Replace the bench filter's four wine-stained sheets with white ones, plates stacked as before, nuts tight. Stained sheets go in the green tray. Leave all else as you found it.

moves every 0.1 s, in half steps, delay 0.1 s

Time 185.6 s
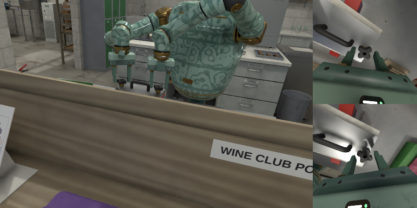C525 R464595505500600499408500461052e444560572 L508595494499600499600501507042e564499471

R501498499500496500460 L500500500500496500460
R503500500500542500490e497494500 L503500500500542500490
R503500500500588500490 L503500500499588499490
R503500500500612500490 L503500500499612499490
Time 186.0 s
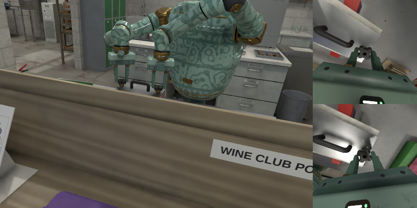C525 R464594505500600499401500487036e443559572 L507594494498600499598501480036e565501469

R501500501500616500500 L503500500500616497500
R500500500500616500500e491474503 L503502500500616497500
R500500500500616500500 L501502501499616499500
R500500500500616500500 L501502501497616497500
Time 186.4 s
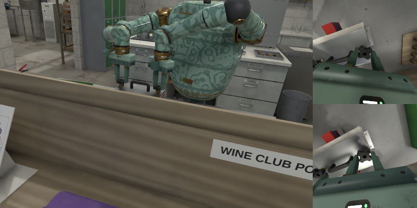C525 R464594505499600500423500564036e441552572 L508594494498600500551501414036e568511463

R499500501499616499500 L501502501497616497500
R499500501499616499500 L500502503497616497500
R499500501500616500500 L500502503499616499500
R499500501500616500500e494478500 L500502503499616499500
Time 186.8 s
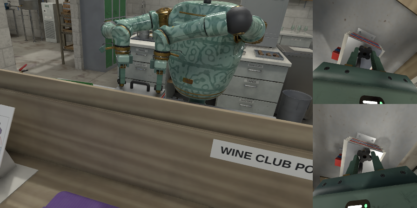C525 R465594505500600500497500600036e439546572 L508594493499600500471499404036e569519459

R497500503500616500500 L501502504499616499500
R498500504500614500500 L500502506499616499500
R498500504500616500500 L501502507499616499500
R497500506500616500500 L501502507499616499500
